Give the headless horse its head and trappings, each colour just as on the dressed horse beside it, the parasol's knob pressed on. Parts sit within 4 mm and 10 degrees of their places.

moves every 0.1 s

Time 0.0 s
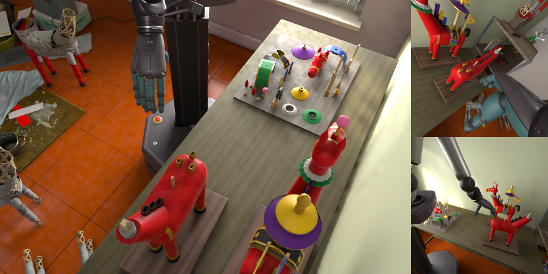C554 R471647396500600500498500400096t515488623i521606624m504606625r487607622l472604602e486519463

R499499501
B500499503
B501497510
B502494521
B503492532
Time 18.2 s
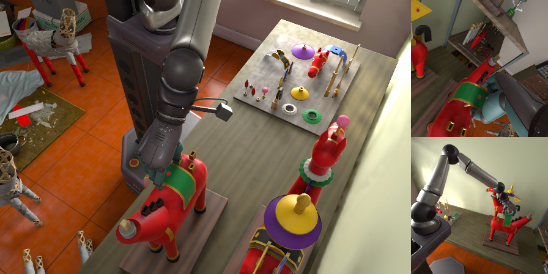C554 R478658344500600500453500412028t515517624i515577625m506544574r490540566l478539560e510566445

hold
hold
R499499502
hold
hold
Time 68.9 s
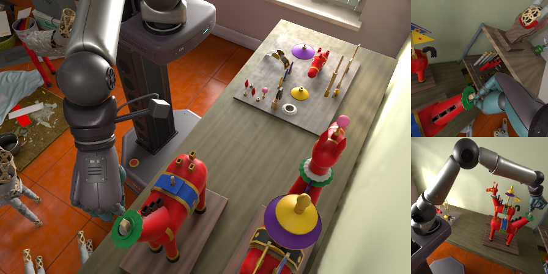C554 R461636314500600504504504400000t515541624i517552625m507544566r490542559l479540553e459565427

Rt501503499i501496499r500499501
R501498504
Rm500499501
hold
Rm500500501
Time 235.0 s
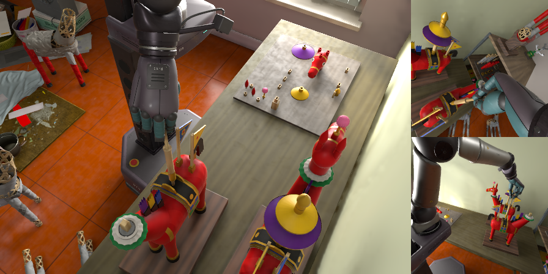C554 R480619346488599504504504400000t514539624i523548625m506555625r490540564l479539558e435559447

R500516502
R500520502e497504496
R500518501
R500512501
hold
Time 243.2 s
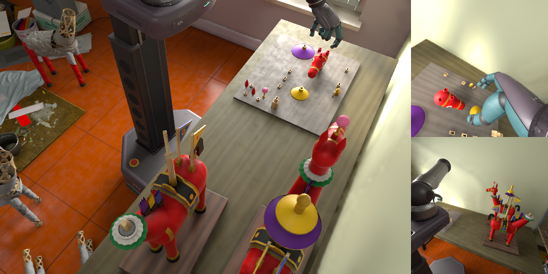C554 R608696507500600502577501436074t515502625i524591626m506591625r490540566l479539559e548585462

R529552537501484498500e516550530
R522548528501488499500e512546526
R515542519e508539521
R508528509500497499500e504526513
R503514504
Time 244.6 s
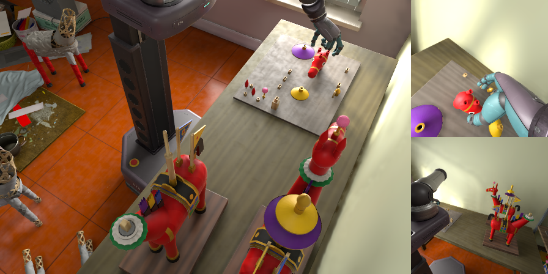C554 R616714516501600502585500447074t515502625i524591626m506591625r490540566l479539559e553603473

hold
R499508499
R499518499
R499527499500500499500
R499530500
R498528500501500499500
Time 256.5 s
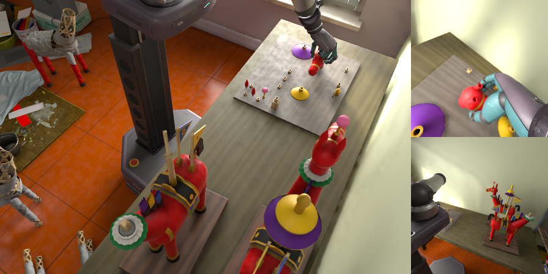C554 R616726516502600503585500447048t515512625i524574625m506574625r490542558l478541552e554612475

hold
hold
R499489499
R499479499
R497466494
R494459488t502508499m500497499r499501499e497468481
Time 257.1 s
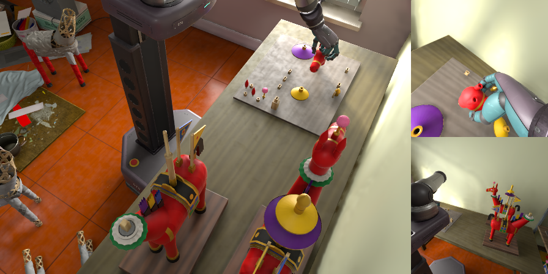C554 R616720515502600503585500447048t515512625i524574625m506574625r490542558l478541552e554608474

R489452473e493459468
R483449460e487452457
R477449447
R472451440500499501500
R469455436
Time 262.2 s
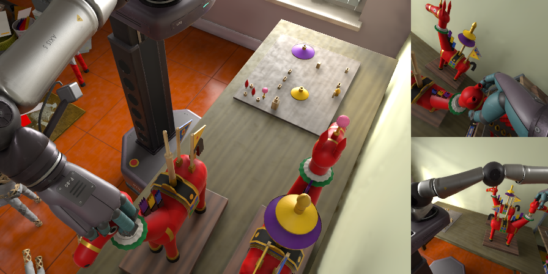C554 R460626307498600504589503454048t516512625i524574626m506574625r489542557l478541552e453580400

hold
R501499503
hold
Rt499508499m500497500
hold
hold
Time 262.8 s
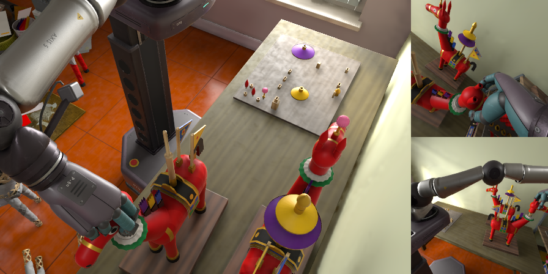C554 R461626307498600504589503454048t515512624i524574626m506574626r489542557l478541552e453579400

R500500502
R500502502500499501500
R500504501
R501506501500498501500
R501507501500499501500
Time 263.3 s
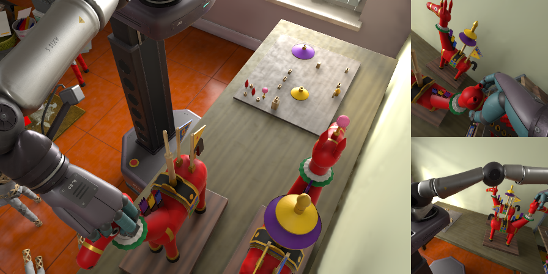C554 R461628307497600504589504455048t515512624i524574626m506574626r489542557l478541552e453580400

R500507502
R500507502
R500506502
R500504502
hold
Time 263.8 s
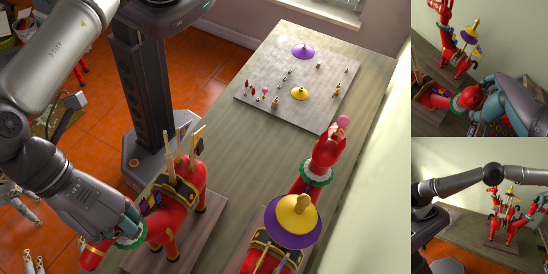C554 R461631307497600504589505456048t515512624i524574626m506574626r489542557l478541552e454581400

hold
hold
R500506502
R500512502t501507500i499495499
R500516502
R500514502
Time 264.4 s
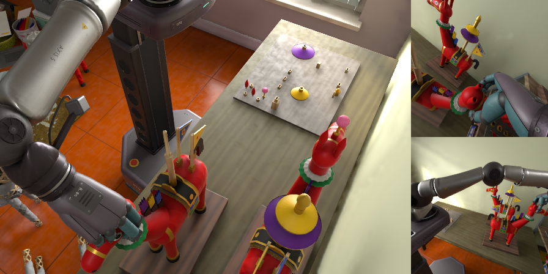C554 R461634307497600504589505455048t515512625i524574625m506574626r489542557l478541552e454580400

R500509502
hold
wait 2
Rt501506500i500497500m500498500
Rt500502500i500499500m500499500
Rt500499500i500501500m500501500
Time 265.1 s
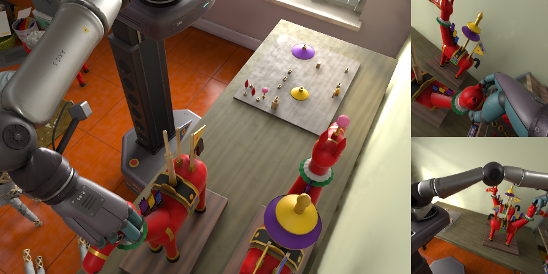C554 R461636307497600504589505455048t516511625i524574625m506574626r489542557l478541552e454581400

Rt500497500i500503500m500503500
Rt500495500i500505500m500506500
Rt500491500i500512500m500513500r500500503l500500502
Rt500496500r500500504l500500503
Rt500500499r500499504l500499503
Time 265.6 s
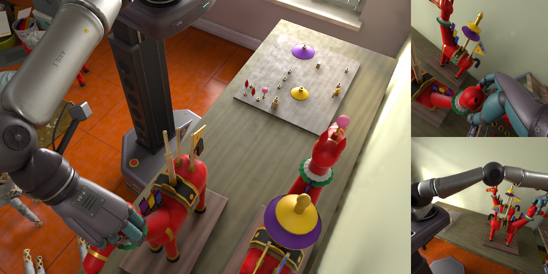C554 R461636307497600504589505456067t515503625i524585626m507585626r490542560l478541554e454581400

Rt500503500r500500503l500499502
Rr500500502l501498504
Rr500500502
Rr500500502
Rl501500502
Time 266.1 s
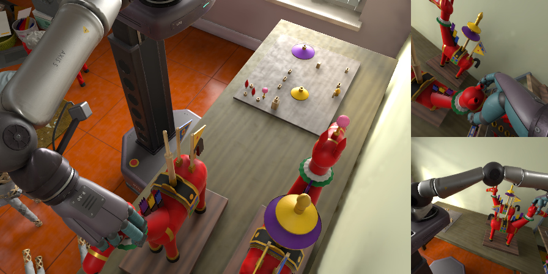C554 R461636307497600504589505455067t515506625i524587625m507588626r490542564l478539558e454581400

Rr500499501
Rr500499501l500500501
R500494502
R500486502r500499501
R500476502
R500469502
R500467502
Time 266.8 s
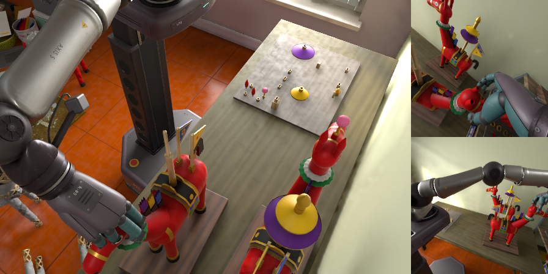C554 R461631307497600504589505455066t515506625i524587625m507588626r490540566l478539560e454580400

R500469502
R500476502
hold
hold
R499497502
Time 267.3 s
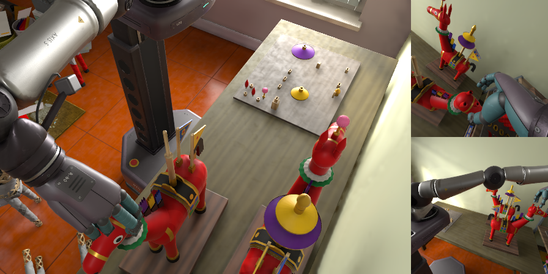C554 R461622307497600504589505456066t515506625i524587625m507588626r490540566l478539560e452584399

hold
hold
hold
hold
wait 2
R500499503
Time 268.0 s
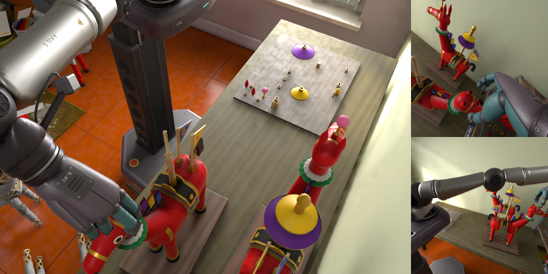C554 R461622307497600504589505456066t515506625i524587625m507588626r490540566l478539560e452586398

hold
R501499503
hold
hold
hold
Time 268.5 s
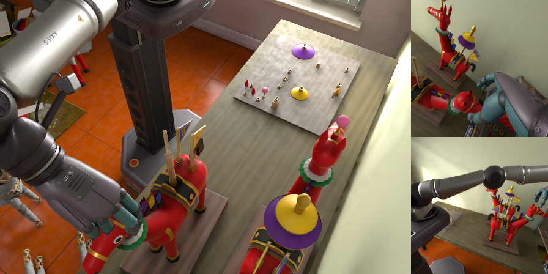C554 R461622307497600504589505455066t515506625i524587625m507588626r490540566l478539560e452584399

hold
R507489506t500505500i500494500m500494500
R515481511500499500500t500511500i500488500m500488500
R527479519500497500500i500488500m500488500e520448520
R536485526500496500500t500510500i500488500m500487500
R544494533499494500500t500510500i500495500m500494500
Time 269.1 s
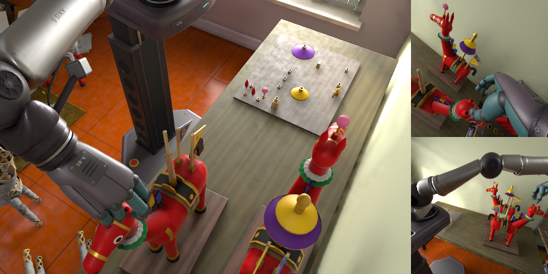C554 R466618310497600505590505457045t515516625i524575625m507576626r490540566l478539560e458570404

R550503540499493500500t499500500m500498499
R553509545499492500500t500506498i499495499m500495498l501500499
R553515549500492499500t500503500i500498500m500498500l501500500
R552518551500491499500t500509498i500497499m500496499l500500499e521464533
R550521552500491499500t501515497i500494499m499494498r500500497l500500498e517469531
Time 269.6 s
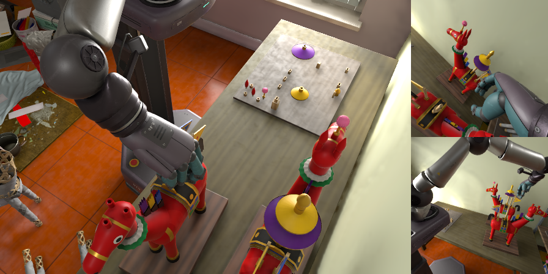C554 R488621327497600503594504467029t515525624i524569625m507568625r490540566l479539559e469550417

R548523553500491500500t500499500i500501500m500501500r500500501l500501500e514473529
R546525554500491500500r500500501l500500501
R544526555500491500500i500504501
R542527556500491499500
R540528557500491499500l501500500
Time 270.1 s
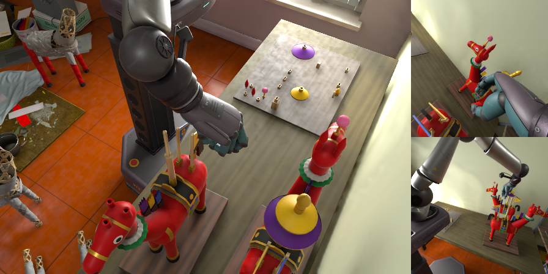C554 R506631348497600502598504479030t515525624i524569625m506569625r490540566l478539560e475541428

R538529557500491499500
R536529558500491499500e506489517
R534530558500491499500e504491514
R532531559500491500500e503493512
R530531560500491500500
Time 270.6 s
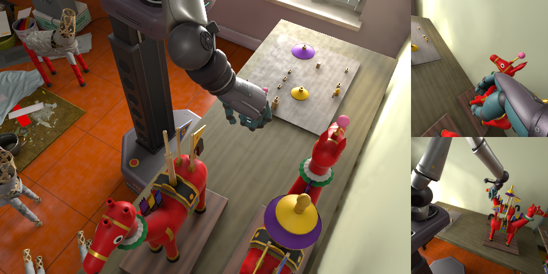C554 R519642368498600502599502490030t515524624i524569625m506569625r490540566l479539560e478536435

R529532560500491500500
R527533561500491499500
R525533561500491499500
R522534562500491499500
R521534562500491499500e503504494
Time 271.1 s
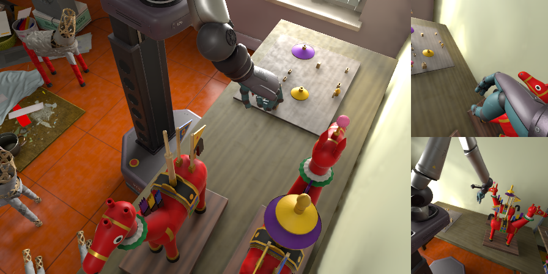C554 R531655391498600502600502502030t515524624i524569625m506569625r490540566l479539560e480535437

R519534563500491499500e502507489
R517534563500491499500e501510484
R515535563500491499500e501514479
R513536563500491499500e499520473
R512536563500491499500e495528464
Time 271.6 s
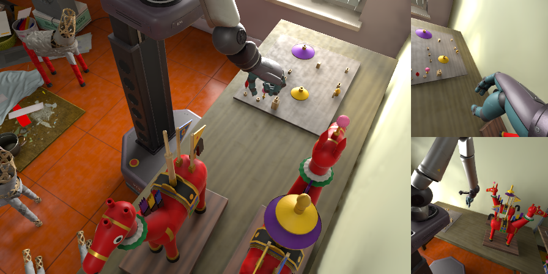C554 R539669416499600501599501514030t515524624i524569625m506569625r490540566l479539560e481540431

R510535561500491499500
R507532557500492500500e504532465
R505529553500492500500e529523484
R504530554500492500500e556517502
R503534556500492499500e573518513
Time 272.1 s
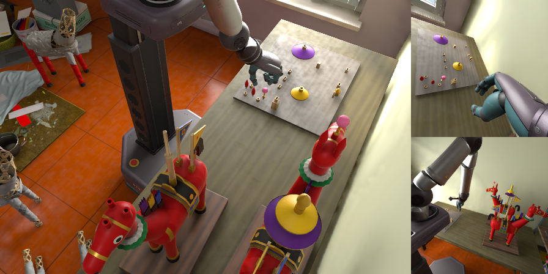C554 R543684441499600502596501527030t515524624i524569625m506569625r490540566l479539560e487550420

R502537559499492499500e580525517
R500539559499491499500e580532520
R497540559499491500500e577539522
R496541559499491500500e572546524
R494543559499491499500
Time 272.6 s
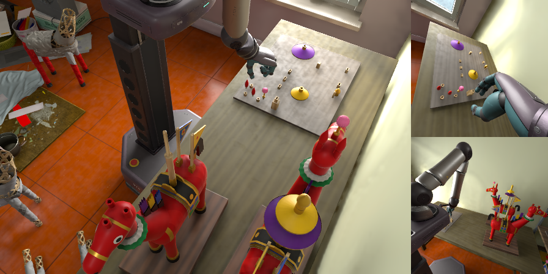C554 R544697462500600502593500537030t515524624i524569625m506569625r490540566l479539560e517563427

R493544558499491499500
R491546555500492499500
R490548551500493499500
R490547540500495500500
R492543529500496500500
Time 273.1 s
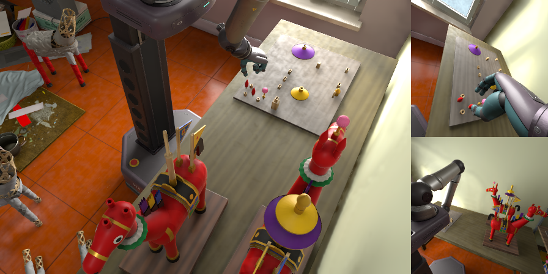C554 R541718486500600501588499548030t515524624i524569625m506569625r490540566l479539560e539587438

R494531517
hold
hold
hold
R499500500
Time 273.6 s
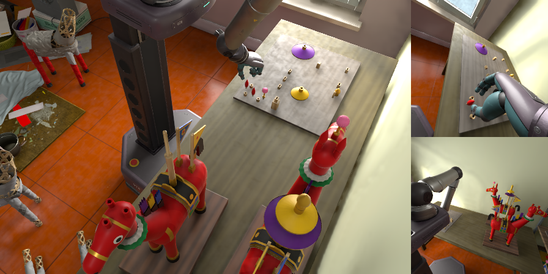C554 R540725490500600501587500550030t515524624i524569625m506569625r490540566l479539560e543597441

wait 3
R499499498
hold
hold
R499500499
hold
hold
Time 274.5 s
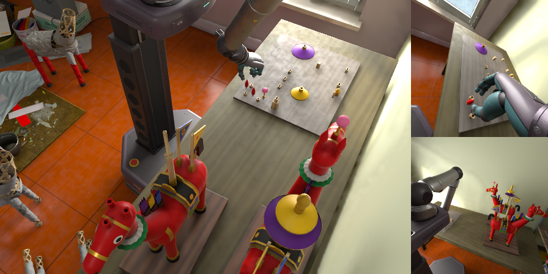C554 R540726489500600501587499550030t515524624i524569625m506569625r490540566l479539560e543597440

R498510499
R498521499
R498528499499500500500
R498527499
R498518500
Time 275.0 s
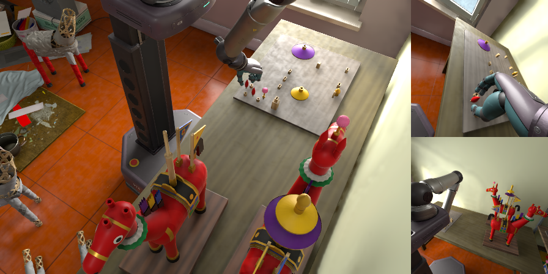C554 R539733489500600501587500550030t515524624i524569625m506569625r490540566l479539560e544604440

hold
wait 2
R499500499
hold
Rt500504500i500495500m500496500
hold
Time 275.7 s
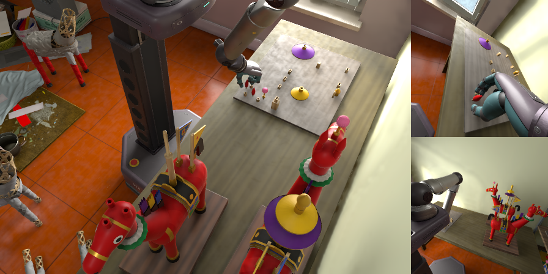C554 R539735489500600500587500550029t515525624i524568625m506569625r490540566l479539560e544607441

Rt500504500i500495500m500496500
Rt500503500i500495500m500496500
Rt500503500i500495500m500496500
Rt500503500i500495500m500495500
Rt500503500i500495500m500495500
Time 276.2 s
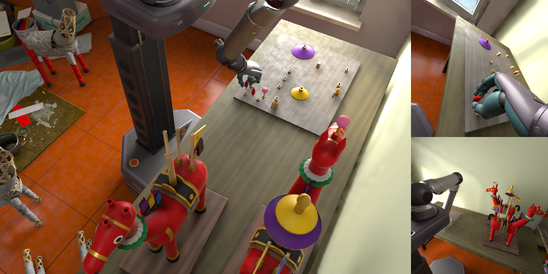C554 R539735489500600500587500550014t515531624i524559626m506561625r490540566l479539560e544607441

Rt500503500i500495500m500495500
Rt500503500i500494500m500495500
Rt499498500i500494500m500495500
Rt500502499i500498499m500499499
Rt500508498i499498499m500499499r500500499l500500499
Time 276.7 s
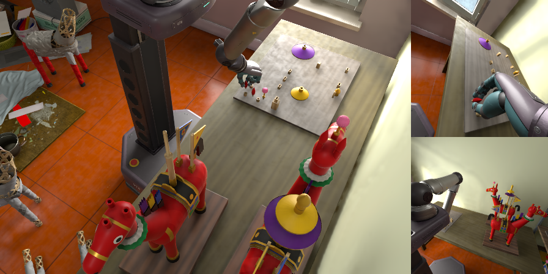C554 R539735489500600500587500550010t515530624i524553626m507556625r490540566l479539560e544607441

Rt501514496i499498498m499498498r500500497l500500497
Ri499496498m499496498l501500497
Ri499494497m499494497r500500497
Rt501509498r500500497l501501497
hold
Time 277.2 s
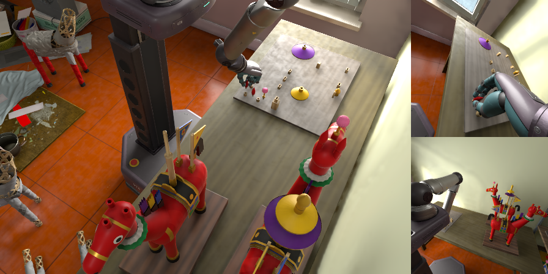C554 R539735489500600500587500550006t515535624i524554625m505557625r490540561l479540555e544607441

Ri498495499r500500497l500500498
Rr500501497l500500498
hold
R499498500
R499489500r500501498l500501498
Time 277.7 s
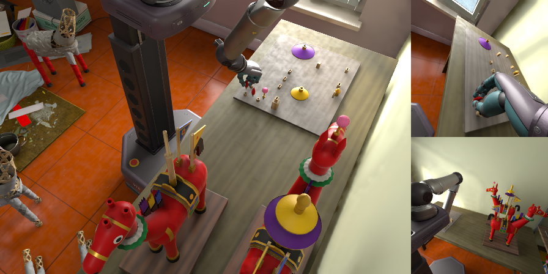C554 R539735489500600500587500550006t515535624i523554626m505557625r490541558l479540553e544607441

R499478498
R499464491500503500500
R499454482500507500500r500501499l500501499
R498448471500514500500
R497447463500520500500
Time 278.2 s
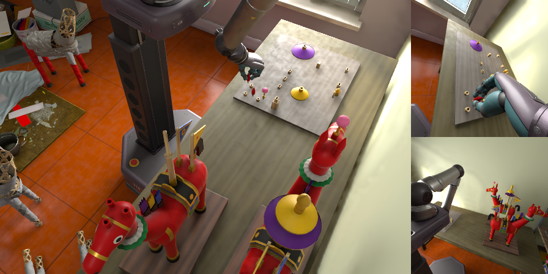C554 R539720483500600500591500542006t515535624i523554626m505557625r490542556l478542551e540592438

R495450457500523500500
R494453453500525500500
R493455451500526501500
R492456449500526501500
R491457448500526501500
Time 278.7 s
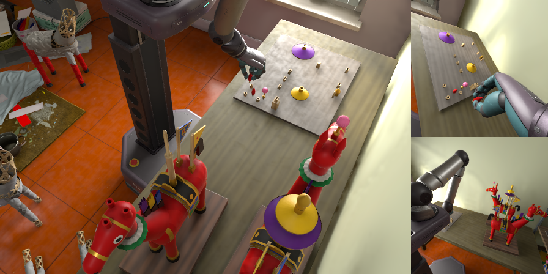C554 R537701464499600501600501508006t515535624i523554626m505557625r490542556l478542551e526570430

R490458447500526500500
R489458446500526500500
R488458444500526501500
R486458443500526501500
R485457441500526501500
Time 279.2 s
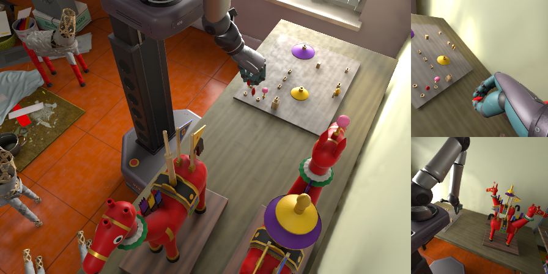C554 R533685442499600501596501473006t515535624i523554626m505557625r490542556l478542551e505549431

R484457441500526501500
R483457440500525501500
R482458439500525501500t500510497i499495498r499501499
R481458439500524501500
R479458439500523501500
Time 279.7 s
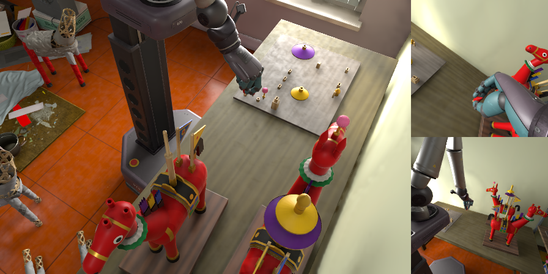C554 R527668418498600502581503442006t515535624i523554625m505557625r490543556l478542551e484533442

R478458439500522500500
R477459439500521500500
R476460439500521501500
R475460439500520501500
R474460439500519501500
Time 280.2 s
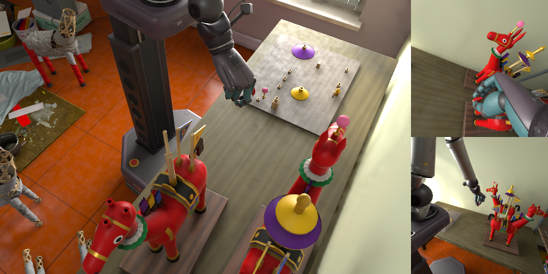C554 R518653394498600503561504421006t515535624i523554625m505557625r490543556l478542551e469527450

R473460439500518500500
R472461440500517500500
R471462440500516500500
R470463441500515501500
R469463441500515501500
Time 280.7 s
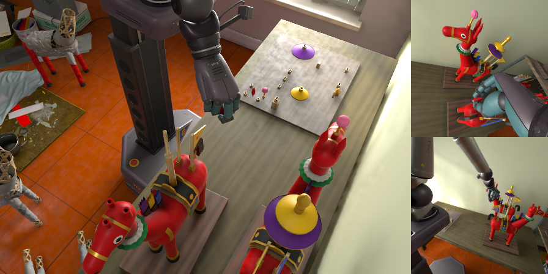C554 R507638370499600504542504409006t515535624i523554625m505557625r490543556l478542551e460528451

R468464441500514500500
R466464441500513500500
R465465441500512500500
R464466442501512500500
R463467442501512500500
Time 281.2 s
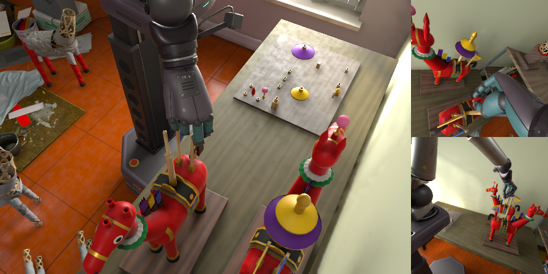C554 R495625349499600505527505404006t515535624i523554625m505557625r490543556l478542551e457530445

R462469443500511500500
R461471443500510501500
R459473443500510501500
R457476443500510500500
R455483444500509500500
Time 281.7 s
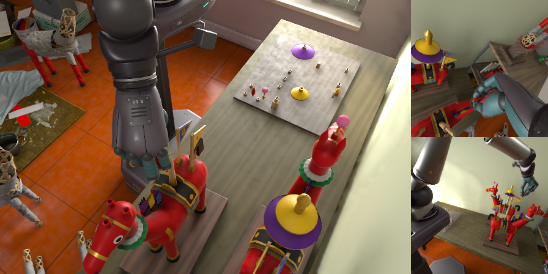C554 R478613323500600506511506401006t515535624i523554625m505557625r490543556l478542551e455537433

R455491448500508500500
R462504459
R472514471
R484515485
R492509494499501500500
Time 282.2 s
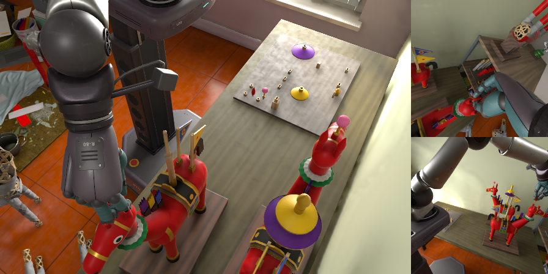C554 R466616309500600507506507400006t515535624i523554625m505557625r490543556l478542551e452548420

hold
hold
R500500502
hold
hold
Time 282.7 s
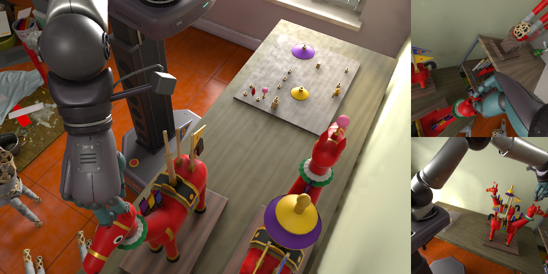C554 R466616309501600506505506400006t515535624i523554625m505557625r490543556l478542551e451549420

R501499502
R501501503500500498500
R502503504500500497500
R501505504
R501506504
R501506503
